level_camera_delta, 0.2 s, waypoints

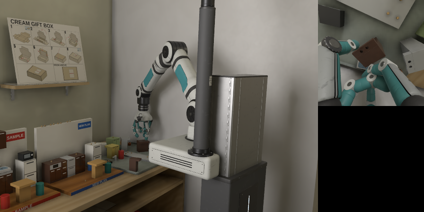R -80 437 1856, 1 100 0, -42 0 91, 65, tips 0 -49 147, -14 4 121, 21 29 146, -21 29 147, 20 7 92. Base. Camera 534, 0 14 99, 100 -3 0

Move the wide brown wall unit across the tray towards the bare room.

R500515500500500500499t500500500i498501498m500500500r500500500l500500501 B500500500
